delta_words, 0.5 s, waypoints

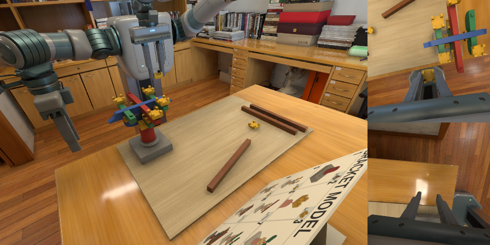R -343 317 401, 0 100 0, -51 0 86, 46. L -118 220 666, 0 100 1, -87 1 -50, 34. Base. Camera 1223, -4 56 83, 100 7 0

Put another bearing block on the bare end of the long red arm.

R right 0 tipaway 0 L left 103 down 8 near 45 tipnear 1 ccw 4 close 6 B500500500
